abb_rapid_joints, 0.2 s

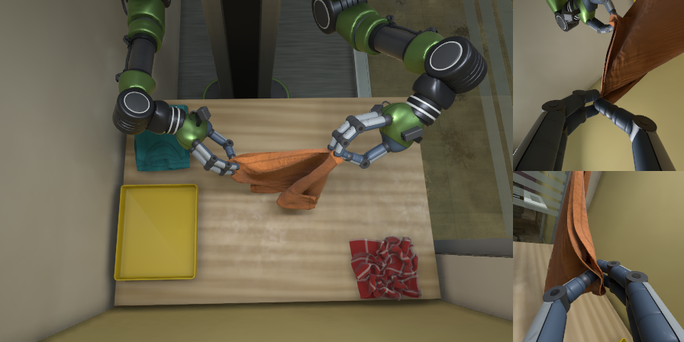R joints 0 -11 113 61 -93 -6, 486 -22 383, 65 73 -20, 70 -48 52, 0, tips 0 -7 146, 12 4 147, -12 5 148. L joints 26 0 128 50 -89 -103, 502 180 539, 35 -93 -10, 67 32 -67, 0, tips 0 3 141, 12 -7 145, -12 -5 144. Torso joints 841. Base. Camera 662 23 1093, -22 2 -97, 2 100 1
T_ROB_R: MoveAbsJ [-0.3,-10.8,112.9,60.7,-92.9,-5.8], vmax, fine, tool0;
T_ROB_R: g_MoveTo 0.0;
T_ROB_R: Set_thumb [0.0,-6.8,145.9];
T_ROB_R: Set_index [11.5,3.6,147.5];
T_ROB_R: Set_middle [-11.5,4.9,147.6];
T_ROB_L: MoveAbsJ [26.0,-0.4,127.9,49.8,-89.4,-102.9], vmax, fine, tool0;
T_ROB_L: g_MoveTo 0.0;
T_ROB_L: Set_thumb [0.0,3.2,140.8];
T_ROB_L: Set_index [11.5,-7.0,144.9];
T_ROB_L: Set_middle [-11.5,-4.6,144.1];
Set_torso [841.4];
Set_base [0.0,0.0,0.0];

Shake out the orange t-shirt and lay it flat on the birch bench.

T_ROB_R: MoveAbsJ [-0.2,-11.2,115.0,58.5,-92.6,-5.3], vmax, fine, tool0;
T_ROB_R: Set_thumb [0.0,17.9,131.2];
T_ROB_R: Set_index [11.5,-17.2,136.4];
T_ROB_R: Set_middle [-11.5,-16.3,136.4];
T_ROB_L: MoveAbsJ [25.4,-2.0,129.8,47.1,-88.4,-99.4], vmax, fine, tool0;
T_ROB_L: Set_thumb [0.0,-8.6,134.8];
T_ROB_L: Set_index [11.5,6.6,138.0];
T_ROB_L: Set_middle [-11.5,6.1,139.0];
Set_base [0.1,0.1,0.0];
